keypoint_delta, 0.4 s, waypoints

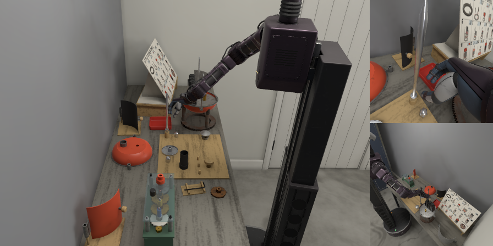R -43 838 1449, -38 89 -24, -53 0 85, 26, tips 13 20 104, 20 59 105, 5 59 106, -9 34 55, -18 33 50. Base. Camera 983, 1 52 85, 100 -3 0

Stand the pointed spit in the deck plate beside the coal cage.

R491501495502500496497500503t499500501i500500500m500499499r500499499l500500500 B500500500
